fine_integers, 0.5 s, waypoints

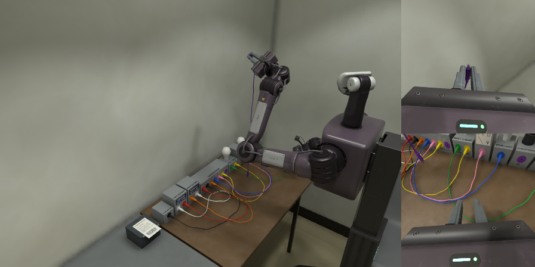R 424 -296 114, 69 32 -65, 42 -91 0, 22. L 544 -29 777, 92 -34 19, -37 -63 68, 11. Base. Camera -184 1227 1132, 56 -68 -47, -77 -63 -1
42378,-29617,11383,-26336,-5839,-12182,2215,54428,-2943,77725,15696,3272,16386,1051,0,0,0

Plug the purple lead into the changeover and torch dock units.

42340,-29608,11415,-26342,-5846,-12186,2215,52614,-7047,76512,15666,2827,16243,12,89,4,1
